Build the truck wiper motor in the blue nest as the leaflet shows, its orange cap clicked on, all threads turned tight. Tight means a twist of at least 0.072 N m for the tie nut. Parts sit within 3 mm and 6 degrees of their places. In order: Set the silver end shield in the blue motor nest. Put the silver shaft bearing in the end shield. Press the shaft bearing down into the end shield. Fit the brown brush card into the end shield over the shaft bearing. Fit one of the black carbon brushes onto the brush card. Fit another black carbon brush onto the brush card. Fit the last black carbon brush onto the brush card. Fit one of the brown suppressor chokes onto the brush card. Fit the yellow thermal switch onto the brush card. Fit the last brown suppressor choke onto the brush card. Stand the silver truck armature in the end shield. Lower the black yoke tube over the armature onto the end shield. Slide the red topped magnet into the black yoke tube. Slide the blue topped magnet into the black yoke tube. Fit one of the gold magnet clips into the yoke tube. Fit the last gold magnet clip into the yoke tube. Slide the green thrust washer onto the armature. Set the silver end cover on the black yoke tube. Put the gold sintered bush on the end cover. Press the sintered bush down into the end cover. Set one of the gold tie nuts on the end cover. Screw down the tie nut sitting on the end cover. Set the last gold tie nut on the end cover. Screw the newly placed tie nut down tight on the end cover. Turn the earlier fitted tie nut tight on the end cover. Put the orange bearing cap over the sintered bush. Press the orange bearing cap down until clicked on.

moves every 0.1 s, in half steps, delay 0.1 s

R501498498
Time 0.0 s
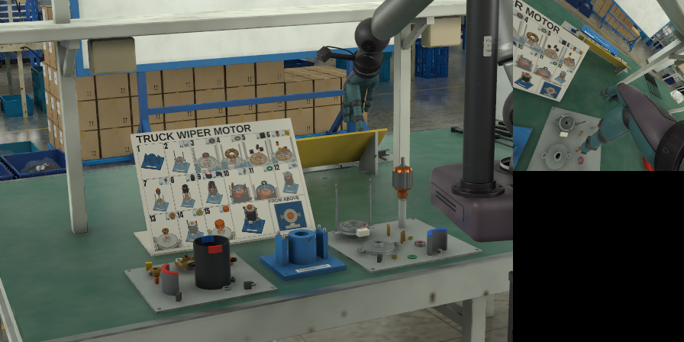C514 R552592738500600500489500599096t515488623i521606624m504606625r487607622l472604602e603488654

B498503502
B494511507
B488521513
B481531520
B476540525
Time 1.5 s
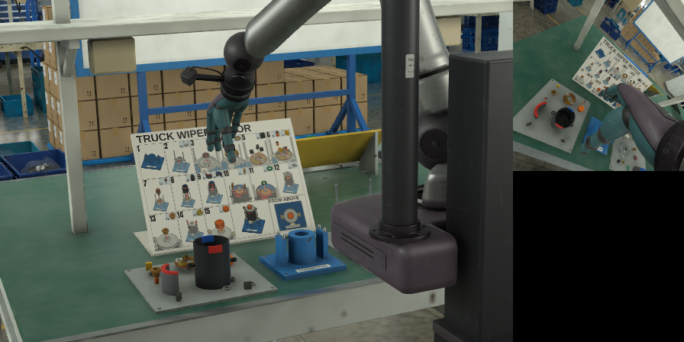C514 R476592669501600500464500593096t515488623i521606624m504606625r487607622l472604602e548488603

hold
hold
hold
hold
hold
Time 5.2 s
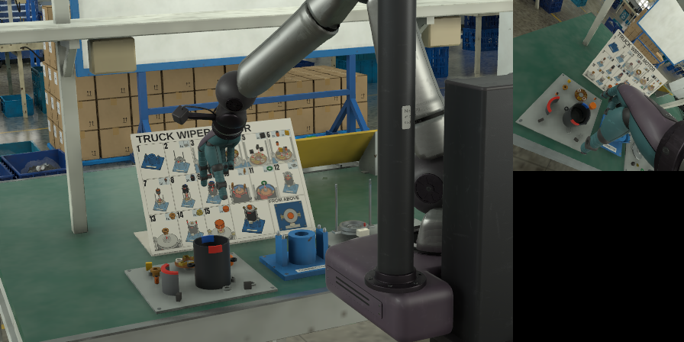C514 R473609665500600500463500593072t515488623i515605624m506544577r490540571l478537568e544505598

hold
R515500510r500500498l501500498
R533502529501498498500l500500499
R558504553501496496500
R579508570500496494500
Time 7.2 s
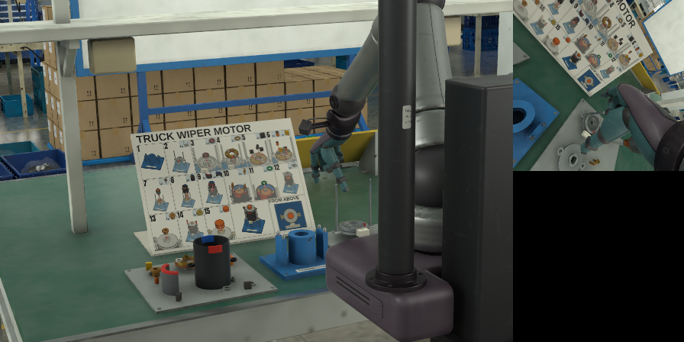C514 R539626729517598504452505588072t515488623i515606624m506544574r490540566l478539560e568518637

R577576570
R560584552503496495500
R538586533
R518574514
R507556504
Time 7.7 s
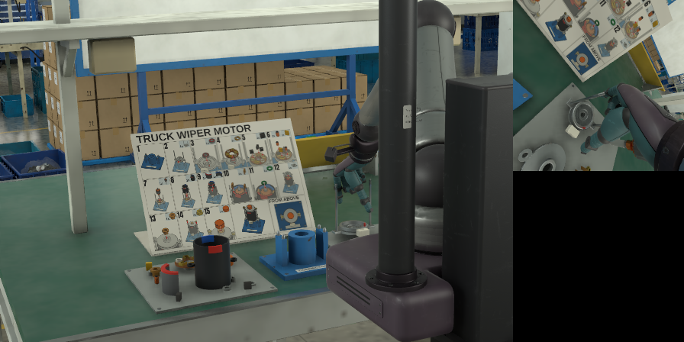C514 R553644742521598506450505587072t515488623i515606624m506544574r490540566l478539560e576532651

R502534499
R501516498
hold
hold
hold
hold
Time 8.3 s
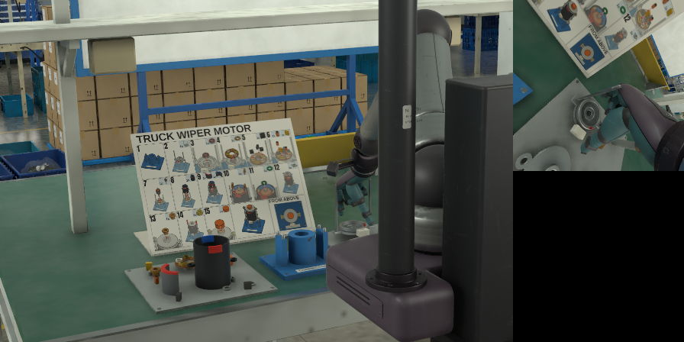C514 R553650742521597507450505587072t515488623i515606624m506544574r490540566l478539560e576536655

hold
hold
R501496496
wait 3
R501512498
R501526496
R500534494
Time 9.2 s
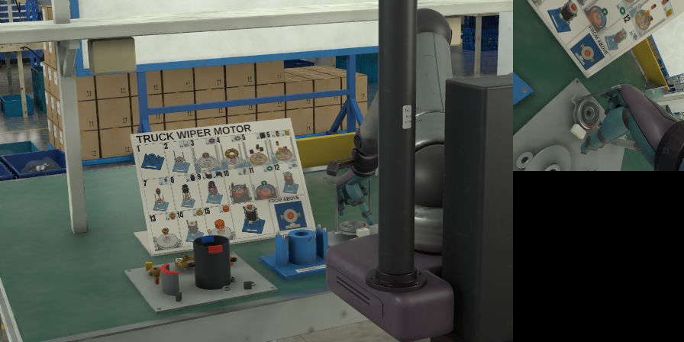C514 R553651742521597507450505587072t515488623i515606624m506544574r490540566l478539560e576536655

R501532496
R501520498
hold
hold
Rt500505501i500495501
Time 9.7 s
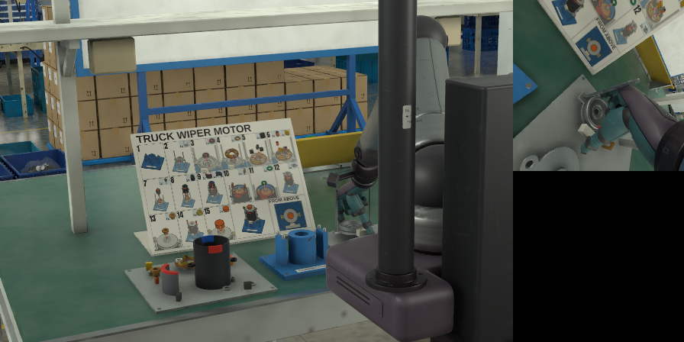C514 R553657741521597507450505587072t515488623i515606624m506544574r490540566l478539560e574539657

Rt500512502i500489502
Rt500514501i500486501
Rt500503501i500496501
Rt500510503i500489503m500500498r500501498l501501498
Rt500519503i500480503m500500497r500500497
Rt500524503i500476503m500500497r500500497l501500497
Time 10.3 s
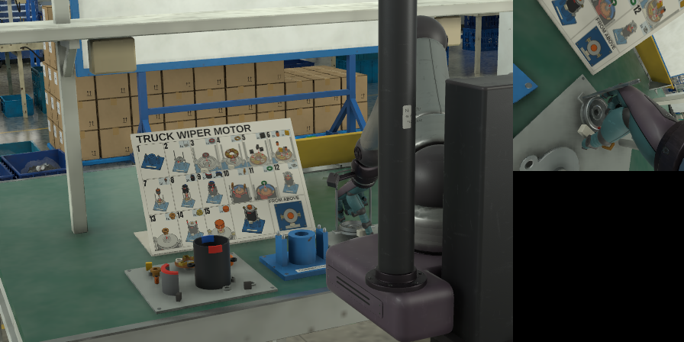C514 R553657741521597507450505587063t515494625i515599625m506544574r490540565l479539559e574539657

Rt500523502m500500497r500500497l501500497
Rm500500497r500500497
R501494498m500500497r500500497l500500498
R501486498i502476502m500500497r500500497l500500498
R501474498
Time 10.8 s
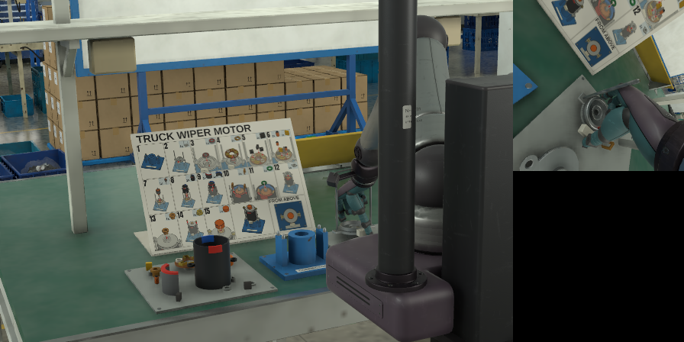C514 R553656741521597507450505587060t515496625i514599626m506544568r490540560l479540555e574539657

R501464498m500500497r500501498l500501498
R499462498
R499464498m500500497r500501498l500501498
R499476498
R499488498
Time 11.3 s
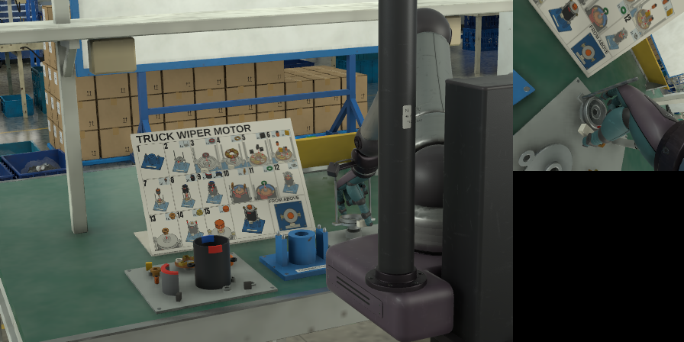C514 R553650741521597507450505587057t515498625i516596626m506544564r490541557l479541552e576535654

R500494500m500501499r499502499l500501499
hold
hold
R493476489
R483456476
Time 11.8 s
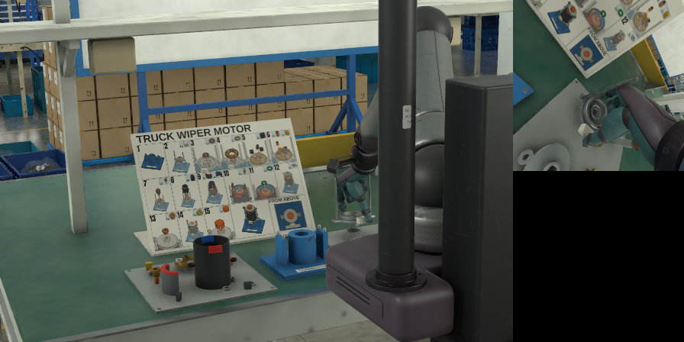C514 R553649741521597507450505587058t515498625i516596626m506545562r490543556l478542551e576535654

R462438452501502502500
R445436428
R431440413
R427448404
R424460400
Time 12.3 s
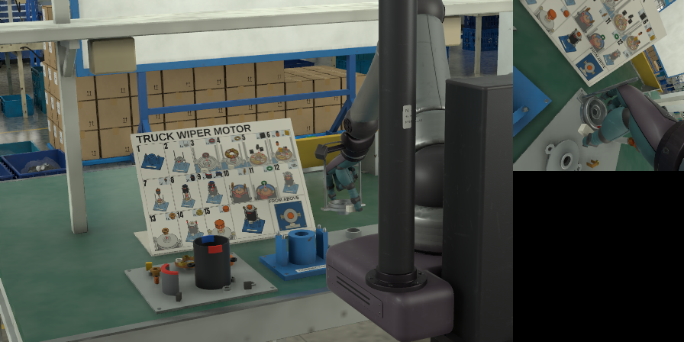C514 R544637730520598507451504587058t515498625i516596626m506545562r490543556l478542551e568523643

R423468398
R421478399
R424488400499502502500
R434506414
R446522432
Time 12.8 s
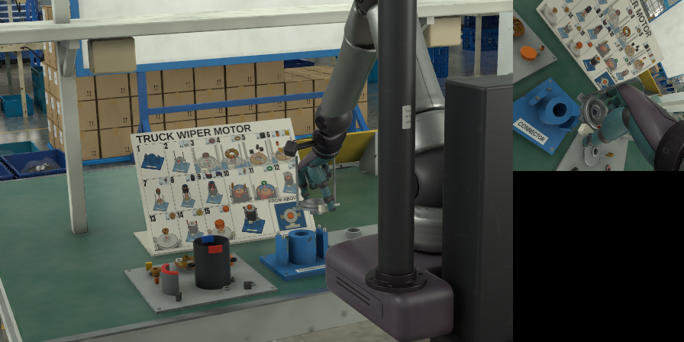C514 R527631708520598507451504587058t515498625i516596626m506545562r490543556l478542551e551513626

R468532457
R486534477t502520502
R498522492
R501512498
hold
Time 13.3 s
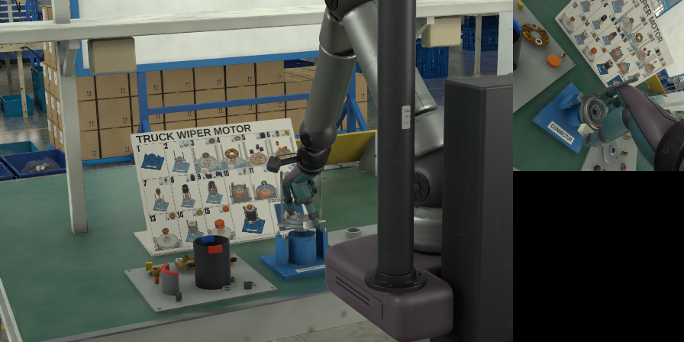C514 R519637698520598506452504587058t516497625i516595626m506545562r490543556l478542551e539514621

hold
hold
Rt500521502
hold
R504498499
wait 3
R503508497505500497500
R503514497511498495500
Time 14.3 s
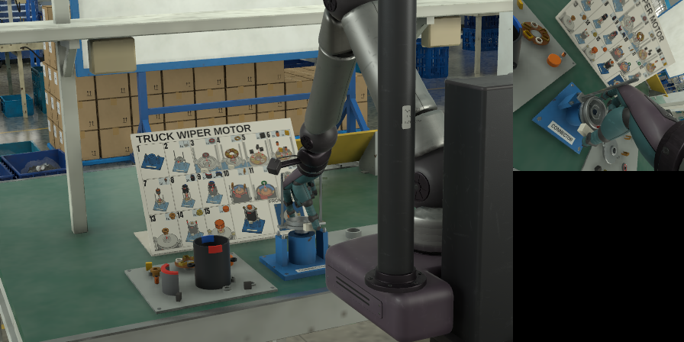C514 R520638698520598506452504587058t516497626i516595626m506545562r490543556l478542551e538514621

R501518498511498495500
R504516499
R504514501
R504512501
hold
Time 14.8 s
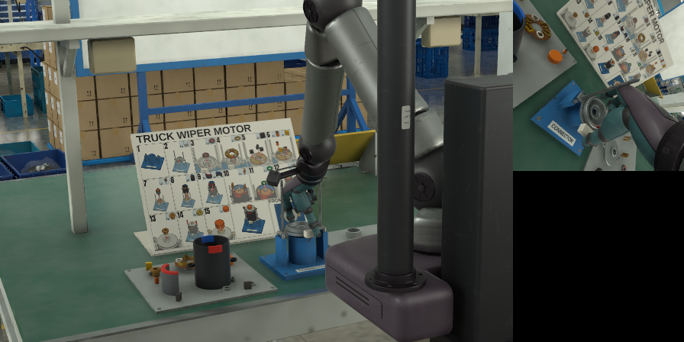C514 R520641698522597512451501587058t516497626i516595626m506545562r490543556l478542551e530518620

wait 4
R502502499
hold
R504502499
hold
hold
hold
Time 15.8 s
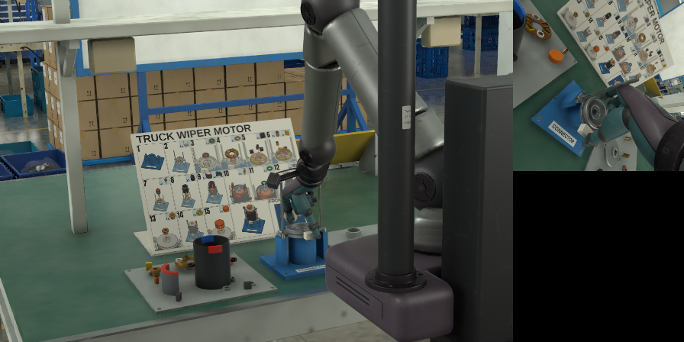C514 R520642698522597513451500587058t516497625i516595626m506545562r490543556l478542551e529518620

hold
R502498499500500500500
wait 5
Rt500522501i500481501
hold
Rt500515502i500487502
Rt500504501i500496501
Rt500499500i500501500
Rt500497500i500503500
Rt500496499i500506499m500500501
Rt500495499i500507498m500499505r500497503l500499501
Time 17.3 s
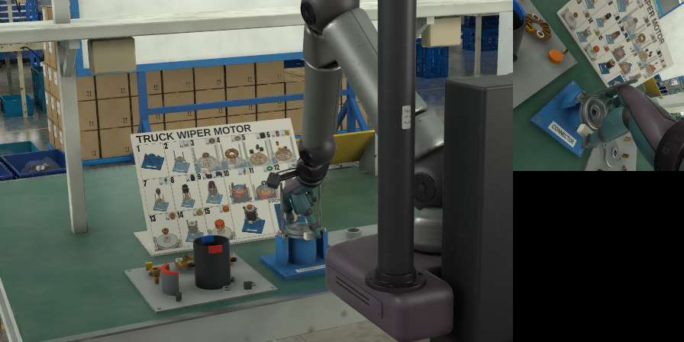C514 R520642698522597513451500587063t516494625i516598626m506545562r490543556l478542551e529518620

Rt500496499m500499506r500498506l501498505
Rt499497499m500500506r500499505l500498504
Ri499502499m500500506r500500503l501499506
Rm500499505r500500502
Rt500499500r500500502l501500504
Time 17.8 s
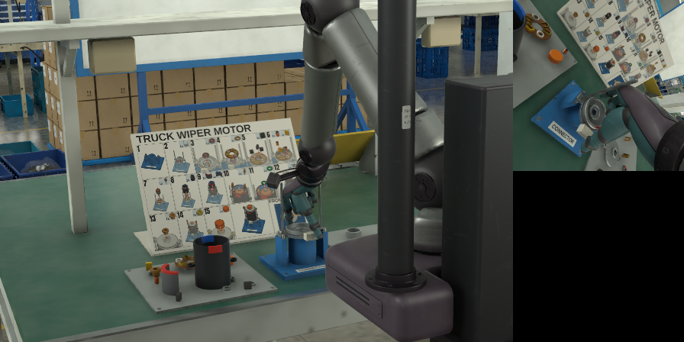C514 R520642698522597512451500587071t515489623i516604624m506544571r490540562l478539556e529518620

Rm500500502r500500502l500500502
Rr500500502
Rr500500502
R504496499r500500502
R504488499
R504478499
R504460499498502499500
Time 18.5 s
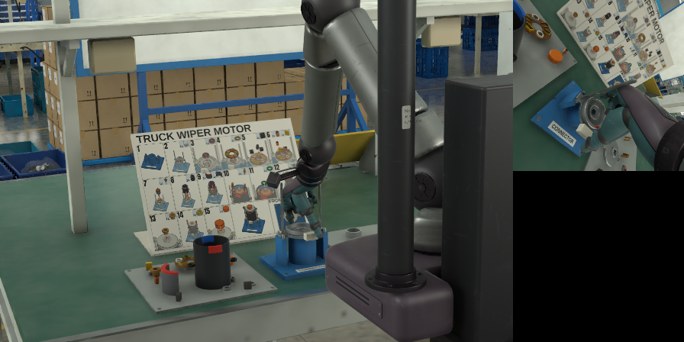C514 R520641698522597512451500587070t515488623i515603625m506544574r490540566l478539560e529518619

R504446499
R502438499500500500500
R502440499
R502452499
R502464499
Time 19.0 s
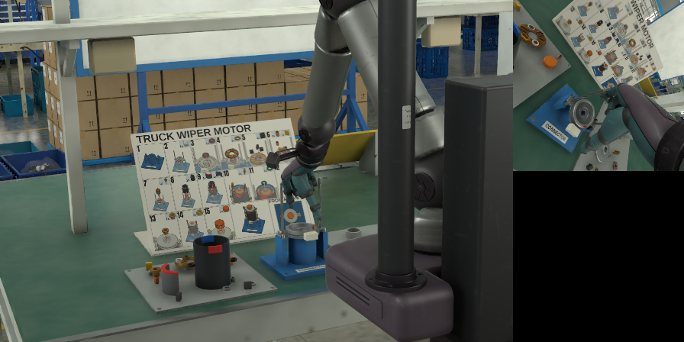C514 R520631698522597512451501587070t515488623i515603625m506544574r490540566l478539560e537512614

R504480499
R502490499
hold
R502498499
hold
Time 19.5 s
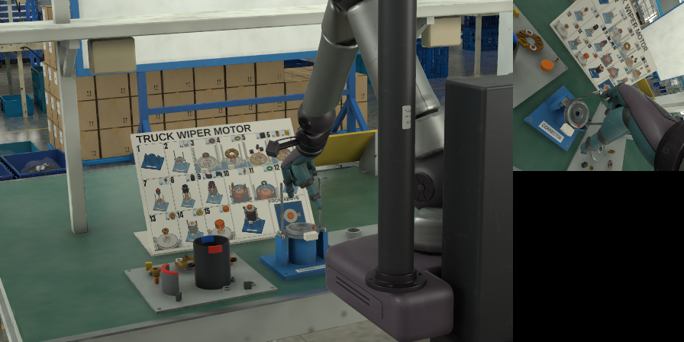C514 R520626698522597512451501587070t515488623i515603625m506544574r490540566l478539560e540510612

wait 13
R504480499t500504501i500498501
R506462500500502500500t500516501i500488501
R518446504500506500500t500515500
R534442510500510500500t500512496i500490495
R557454518500518500500t500509490i500491488
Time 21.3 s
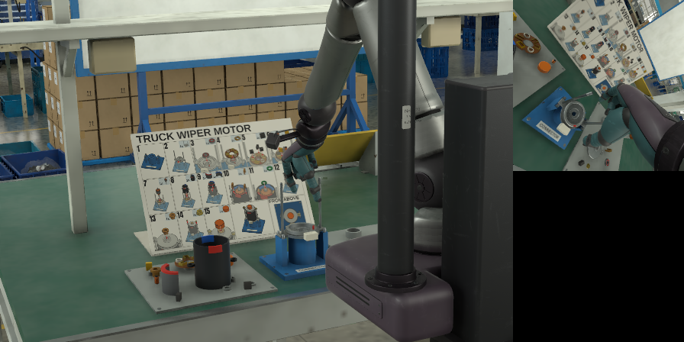C514 R521621699523597512452501588051t515501624i515592626m506544574r490540566l478539560e543508609

R578472527500526500500t501511484i501489483
R594496533500532500500t501510487i501490488
R601516535500534500500t500505496i500499499
R602530535500534500500t499503499i500498500m500500499r500500499l500500499
R600538533500532500500t500501498i501498498m499500500r500499500l501500500
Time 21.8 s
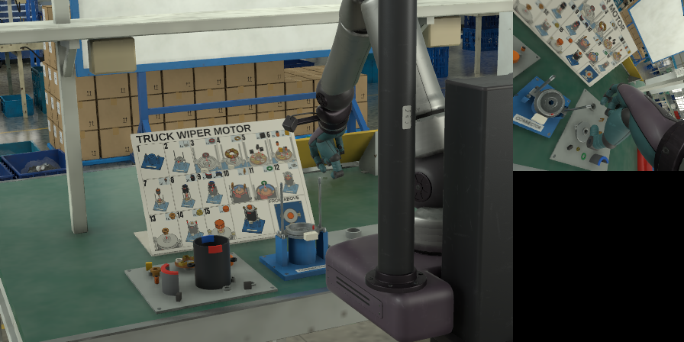C514 R537616705524597507470501595029t516517608i516577610m506544574r490540566l478539560e547507610

R598544532500532500500m500499500r500500501
R596548532500530500500t500502498i500499498m500500501r500500501
R596552532500530500500i500497499m501500500r500501500
R593556531501530502500t500506499i500493498m500500498r500500497l500500498
R591560529500530500500t500501500i500498500m500500499r500500499l500499500
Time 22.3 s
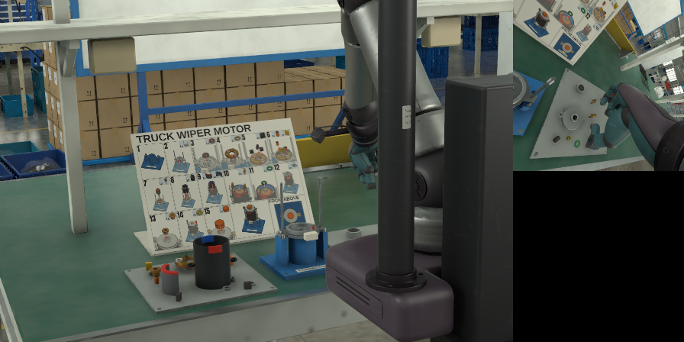C514 R559626712525597500494501600025t516519606i516574607m506543575r490540566l479539560e543513622

R588562528502530499500t501505499i501496499m500500498r500500499l500500499
R586564529502528499500t501499500i500502501m500500501r500500501l500500501
R584568527502528499500r500500501
R577570525500526500500t500498501
R568570521500522500500
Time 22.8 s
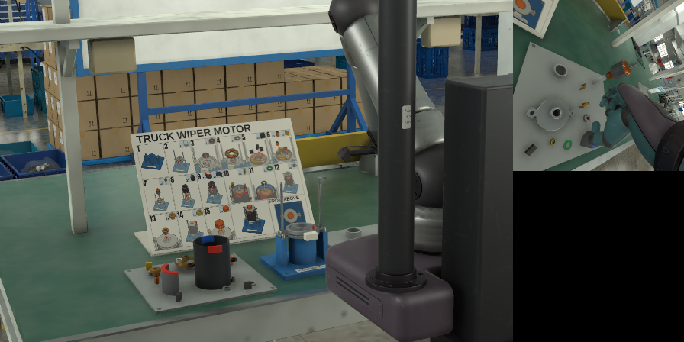C514 R578641719524597495517501599020t517522606i517571607m506543574r490540566l479539559e542524639

R552566517500516500500
R536560511502512499500
R518548506
R508534500
R502520499
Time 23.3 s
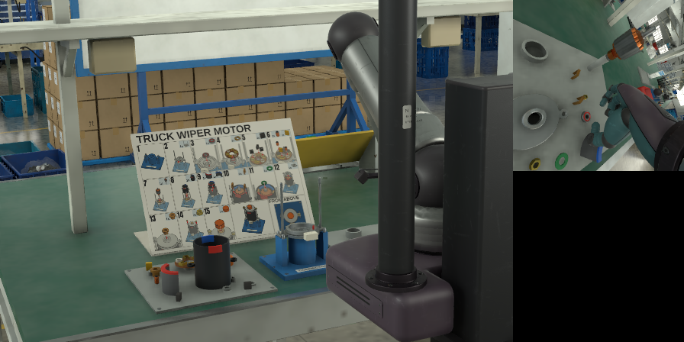C514 R589655723523597492530501595021t517521607i517572607m506543574r490540566l479539560e542537651

hold
hold
hold
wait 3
R499498496
hold
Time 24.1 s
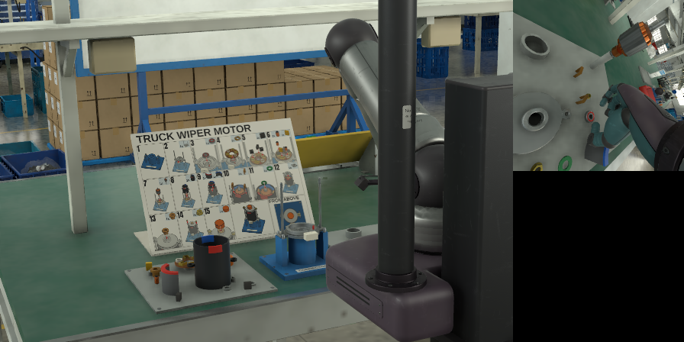C514 R589658723523597492530501595021t517521607i517572607m506543574r490540566l479539560e541539652

hold
hold
R503510497
R503522495
R503530495
R501528496
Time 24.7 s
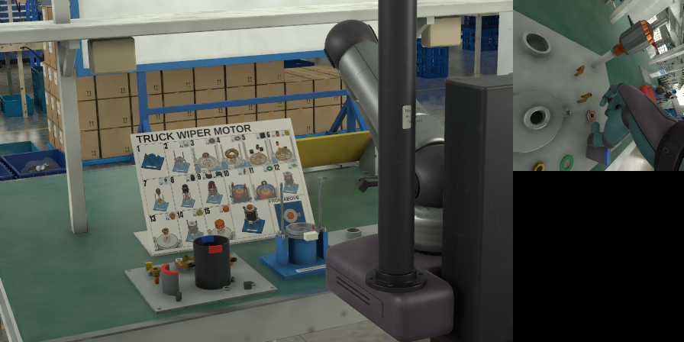C514 R589660723523597492530501595021t517521607i517572607m506543574r490540566l479539560e541540653

R501518498
hold
hold
Rt500506500i500494500
Rt500507500i500497500
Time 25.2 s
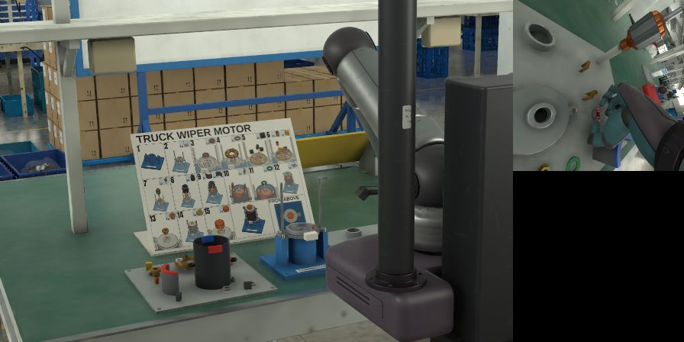C514 R589664722523597492530501595021t517521607i517572607m506543574r490540566l479539560e540543655

Rt500503499i500497499m500500499r500500499l500500499
Rt501507500i501495500m500500501r500500501l501500500
Rr500500501l500500501
Rt500502500m500500501
Rt500497499i500499499
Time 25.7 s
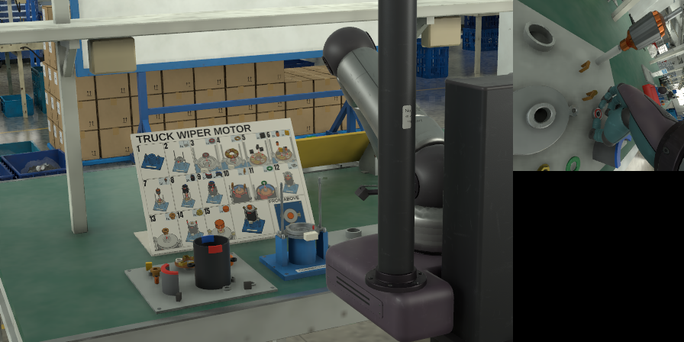C514 R589663723523597492530501595010t517530607i518566608m506543575r490540566l479539560e540543655

Rt500499498i500497498m500500498r500500498l500500498
Rt500502498i500495498m500500497r500500497l501500497
Rt501505499i501495499m500500497r500500497
R501496498i501495499m500500497r500500497l501501497
R501492498t500503499i500496499m500500497r500500497
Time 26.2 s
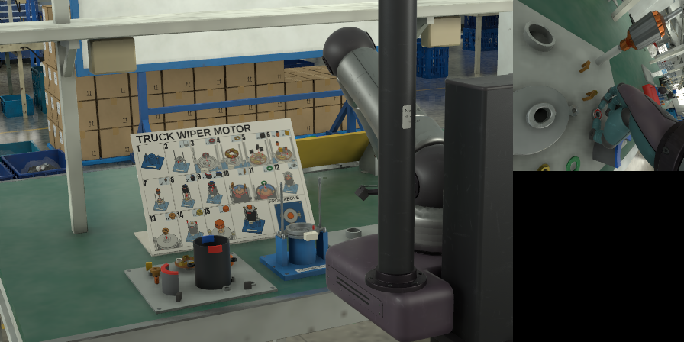C514 R589663723523597492530501595011t517528606i518564607m506543572r490540564l479539558e540543655

R501486498t500501499i500497499m500500497r500500497l500500498
R500476500m500500497r500501498l500500498
R499468498m500501498
R499466498
R501470498
